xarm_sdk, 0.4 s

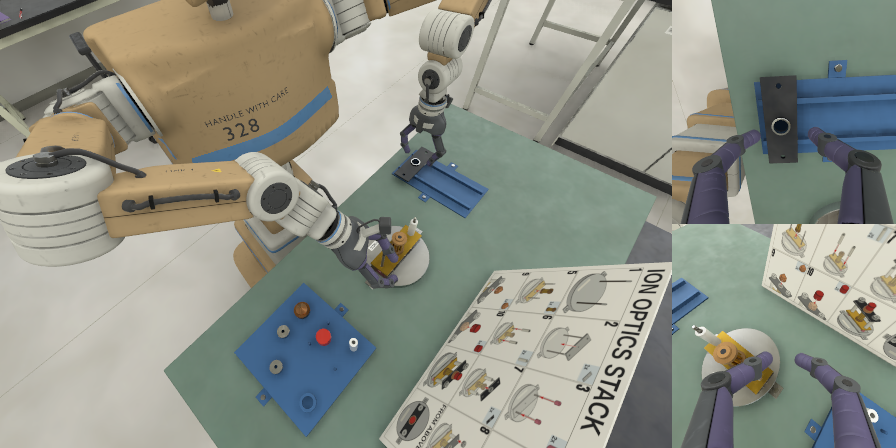R 486 5 121, 48 45 -76, 69 -72 0, 25, tips 0 -21 146, 0 20 147. L 282 315 54, -1 0 -100, 99 14 -1, 55, tips 0 36 146, 0 -35 146. Base. Camera 621 -205 663, -44 30 -85, 63 78 -5
right.set_servo_cartesian([485.9, 4.7, 121.0, 179.7, -40.9, 43.8])
right.set_gripper_position(168)
right.move_thumb(0.0, -21.3, 145.8)
right.move_index(0.0, 20.2, 146.7)
left.set_servo_cartesian([281.6, 314.5, 54.1, -179.7, 0.0, 98.2])
left.set_gripper_position(370)
left.move_thumb(0.0, 36.2, 146.2)
left.move_index(0.0, -35.2, 146.3)
base.move(0.0, 0.0, 0.0)

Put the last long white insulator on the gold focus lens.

right.set_servo_cartesian([519.5, -84.9, 95.2, 179.6, -41.8, 36.0])
right.set_gripper_position(172)
right.move_thumb(0.0, -21.5, 145.8)
right.move_index(0.0, 20.3, 146.7)
left.set_servo_cartesian([281.3, 314.7, 54.2, -179.7, -0.1, 98.2])
left.set_gripper_position(367)
left.move_thumb(0.0, 36.3, 146.3)
left.move_index(0.0, -35.0, 146.3)
base.move(0.1, 0.3, 0.0)
